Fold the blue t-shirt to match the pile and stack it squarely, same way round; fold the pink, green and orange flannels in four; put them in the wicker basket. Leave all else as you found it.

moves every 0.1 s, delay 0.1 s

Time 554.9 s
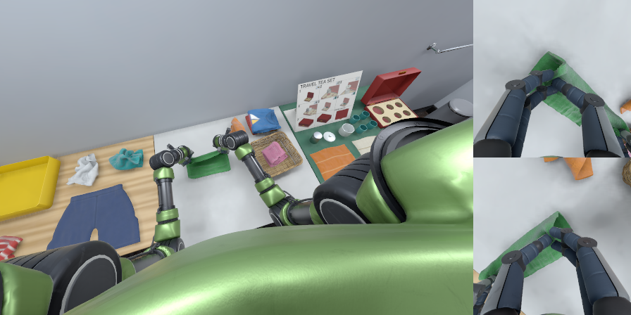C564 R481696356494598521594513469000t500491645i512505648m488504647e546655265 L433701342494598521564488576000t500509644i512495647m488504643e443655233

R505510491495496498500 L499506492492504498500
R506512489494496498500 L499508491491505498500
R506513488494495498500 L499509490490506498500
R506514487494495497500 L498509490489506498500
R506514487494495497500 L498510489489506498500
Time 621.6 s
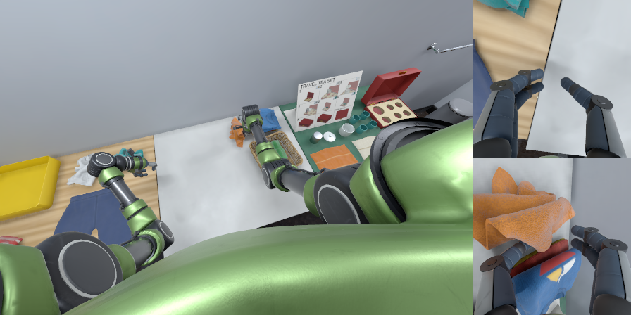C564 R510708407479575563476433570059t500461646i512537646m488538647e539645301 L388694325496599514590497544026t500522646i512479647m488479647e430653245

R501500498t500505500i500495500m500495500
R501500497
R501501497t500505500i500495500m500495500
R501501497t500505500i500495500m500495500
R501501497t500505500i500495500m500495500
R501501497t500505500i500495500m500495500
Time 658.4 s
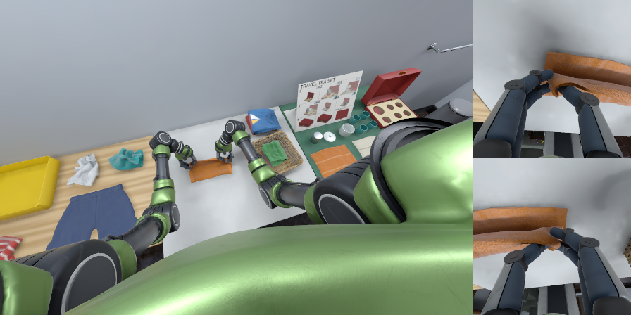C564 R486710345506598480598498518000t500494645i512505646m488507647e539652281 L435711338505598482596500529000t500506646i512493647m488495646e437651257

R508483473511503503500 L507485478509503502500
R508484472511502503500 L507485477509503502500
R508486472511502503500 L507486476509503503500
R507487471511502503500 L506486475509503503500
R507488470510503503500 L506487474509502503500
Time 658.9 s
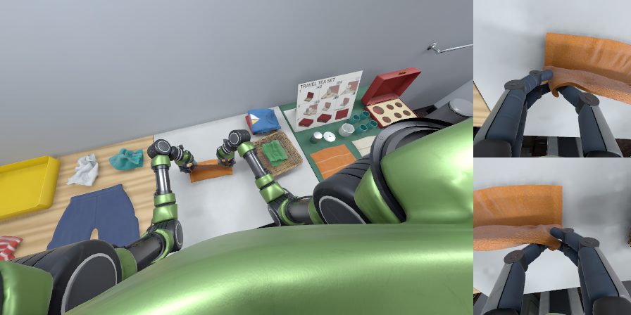C564 R488704336502600496599499514000t500494645i512505646m488507647e548655263 L437705329501600495597500524000t500506646i512493647m488495646e441654242

R507489469510502503500 L506487474508502502500
R507491470509502503500 L506489474508502502500
R506492472509502503500 L505490475507502502500
R505494476508502503500 L504492479506501502500
R503496481506501502500 L503493483504501501500
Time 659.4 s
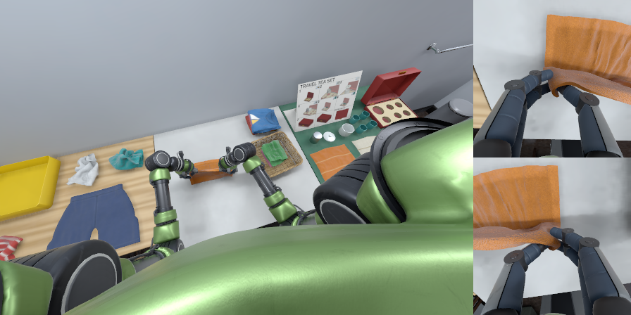C564 R490700324498600509599501511000t500494645i512505646m488507647e557654249 L440700320498600507598501521000t500506646i512493647m488495646e444655228

R502498488
hold
L500499498501500500500
hold
R501499499
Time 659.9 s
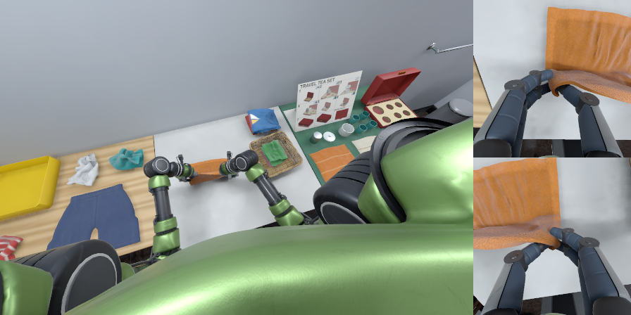C564 R491699321497599513599502511000t500494645i512505646m488507647e560654246 L440699317497599510598501521000t500506646i512493647m488495646e445655224

hold
R501500500 L500501500499500500500
R501503502499501500500 L499502503
R500506505497501500500 L498505507498501500500
R500509507496501499500 L498507510497501499500
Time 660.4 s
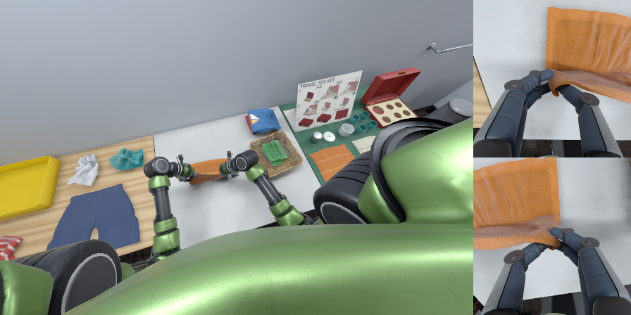C564 R491700321497599512599502510000t500494645i512505646m488507647e559654246 L440699318497600509598501521000t500506646i512493647m488495646e444655226

R500510510495501499500 L498509512495501499500
R500511512494501498500 L497510514495501498500
R500512514493501498500 L497510515494501498500
R499512514493501498500 L496510516495501498500
R499512514493501498500 L496510517494502499500
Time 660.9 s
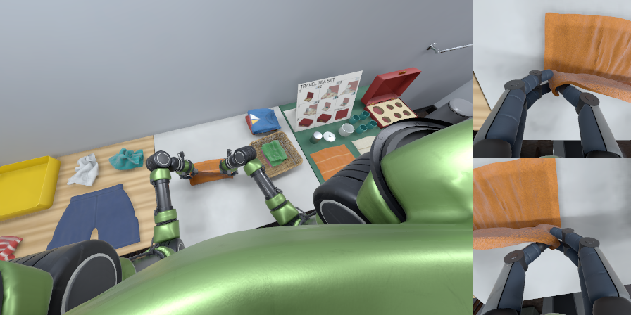C564 R490705326499600504600501509000t500494645i512505646m488507647e554655253 L439704323500600502598500519000t500506646i512493647m488495646e442655236

R500512515493501498500 L497511516494502499500
R500511515492501498500 L497511516494501499500
R500510516492501498500 L497510516494501498500
R499510517491501497500 L496510516494500498500
R499510517491501497500 L496509516494500498500
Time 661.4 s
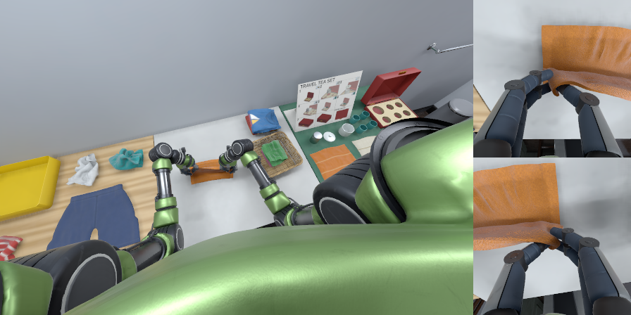C564 R490709332502600493600499508000t500494645i512505646m488507647e548655263 L438708330502600494599499517000t500506646i512493647m488495646e439654247

R499509518491501497500 L496510516494500498500
R499509518491501498500 L496509517494501498500
R499508518492500498500 L496509516494501498500
R499508518492500498500 L496508515495500498500
R499506516493501498500 L497508513495500499500
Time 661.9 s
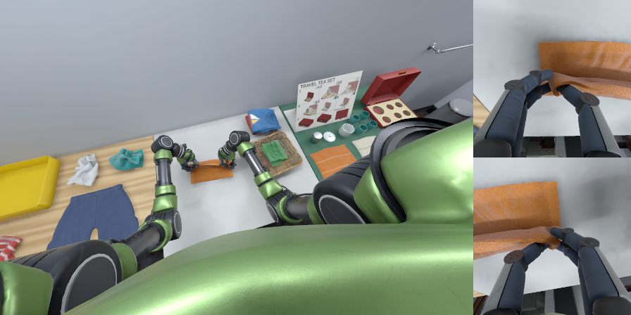C564 R489714339505598480600496508000t500494645i512505646m488507647e542653276 L437712336504599484599498516000t500506646i512493647m488495646e437650259

R500504513494501498500 L497506510496500499500
R500502508 L498503507
R501501504498500499500 L498501503
hold
hold
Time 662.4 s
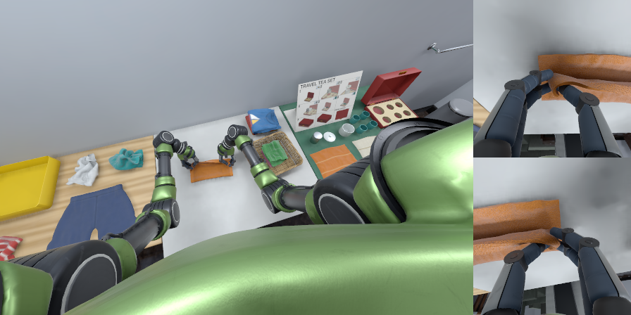C564 R489715343508596473600494508000t500494645i512505646m488507647e539652282 L437715340506598480599498515000t500506646i512493647m488495646e435648264

hold
R502500500t500527483i500479488 L498501499t500471482i500524487
R502501501t500518489i500487493m500485492 Lt500480488i500516492m500513493
R503502502t500499497i500503498m500501497 L497502500t500500496i500499497m500497498
Rt500485500i500514500m500512499 L496502500t500514499i500487499m500486500
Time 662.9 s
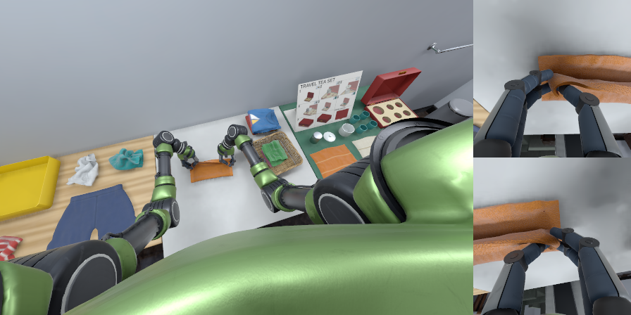C564 R489715344508596473600494508000t500494645i512505646m488507647e539652282 L436715340506598480599498515000t500506646i512493647m488495646e435648265

R503501502t500483501i500517501m500514500 L496502500t500516500i500485500m500483501
R503501501t500485502i500515501m500513501 L497501500t500516501i500487501m500486501
R502501502t500494501i500506501m500506501 L498501500t500506501i500494501m500494501
R502501502t500499500i500501500m500501500 L498501500i500499500
R503500504t500502500 L496501501
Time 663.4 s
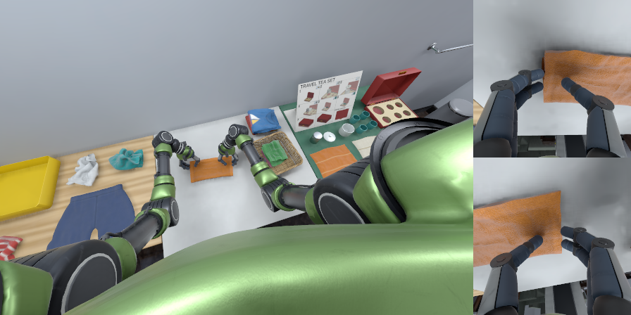C564 R490716345508596473600494508029t500476646i512522647m488522647e539651283 L435716340506598480599498516028t500524646i512479647m488479647e435648266

R504500507 L494500504t500499500
R505500511t500501500 L491500507
R506500515 L488499509
R506498518502500500500 L485499510501499500500
R507496519504500501500 L483496512503498501500
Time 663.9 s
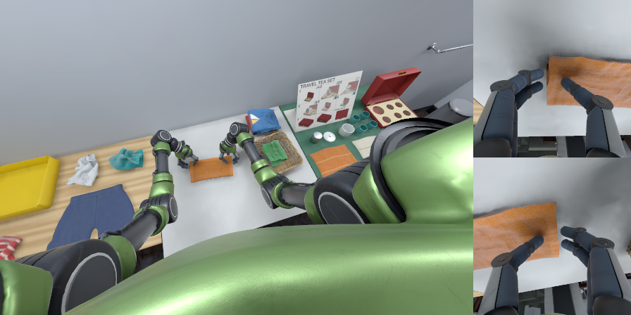C564 R492717349508596473600494508026t500478646i512521647m488521646e538650287 L431716343506598480599498516027t500523646i512479647m488479647e433646270

R507493519506499502500 L483493511506497502500
R506490518508499503500 L483489510508496503500
R504487513508499503500 L484487506509496503500
R503485506508499503500 L485486501508496503500
R501483501508499502500 L486485497508496503500
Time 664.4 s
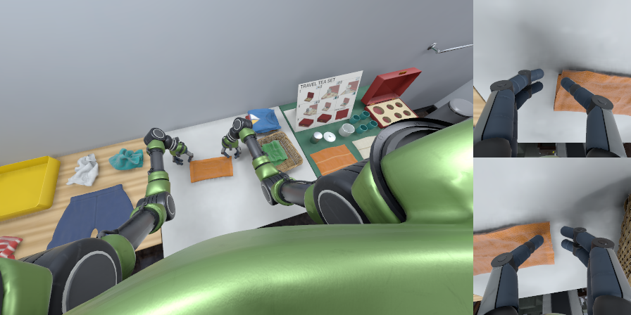C564 R494713356505598482600497508026t500478646i512521647m488521646e540650287 L424713348504599489598499520027t500523646i512479647m488479647e431646267

R501482498508499502500 L486483495508496503500
R499481497508499502500 L487483494508496503500
R499481496507499502500 L488483494507496502500
R498483496506499502500 L490485495505497502500
R498487496504499501500 L492488496504498502500
